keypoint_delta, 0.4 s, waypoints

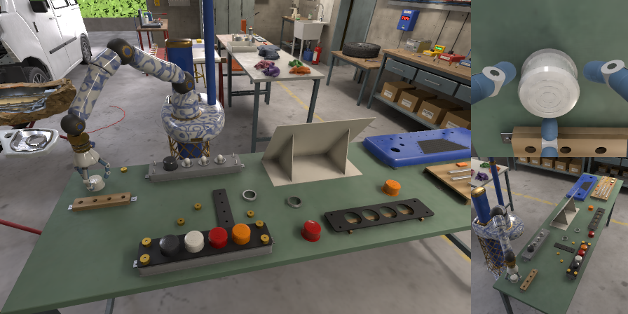R -565 664 791, -1 100 0, 95 1 -31, 71, tips 0 -43 146, 38 22 146, -38 22 147. Base. Camera 700, 1 57 82, 100 -1 0

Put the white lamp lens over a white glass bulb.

R500500501506500497494500501t500504500i497499500m503498500
